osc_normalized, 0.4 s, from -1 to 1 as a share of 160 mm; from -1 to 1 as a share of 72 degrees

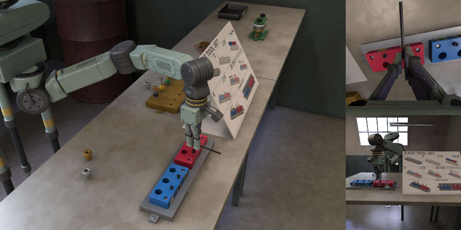R 834 25 93, 0 0 -100, -19 -98 0, 4. Base. Camera 1118 -765 767, -34 75 -56, 91 41 -1

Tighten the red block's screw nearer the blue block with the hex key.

[-0.007, -0.013, -0.002, 0.003, -0.003, -0.669, 1.00, 0.000, 0.000, 0.000]
